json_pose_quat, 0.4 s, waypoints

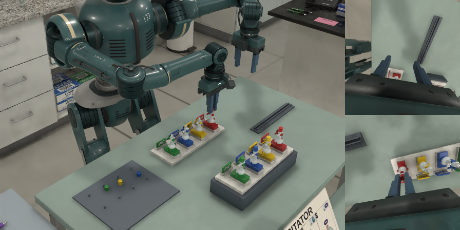R 382 156 96, 0 0 -100, 20 -98 0, 12. L 339 344 187, 1 -1 -100, 98 19 0, 60. Base. Camera 1382 -754 946, -67 50 -55, 59 81 1
{"right": {"position": [0.382, 0.156, 0.096], "rotation": [0.000, -0.995, -0.098, -0.002], "gripper": 0.012}, "left": {"position": [0.339, 0.344, 0.187], "rotation": [0.005, 0.637, 0.771, -0.002], "gripper": 0.060}, "base": [0.000, 0.000, 0.000]}

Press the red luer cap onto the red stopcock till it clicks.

{"right": {"position": [0.382, 0.156, 0.100], "rotation": [0.000, -0.995, -0.099, -0.003], "gripper": 0.007}, "left": {"position": [0.339, 0.343, 0.187], "rotation": [0.001, 0.636, 0.772, -0.004]}, "base": [-0.001, 0.000, 0.000]}
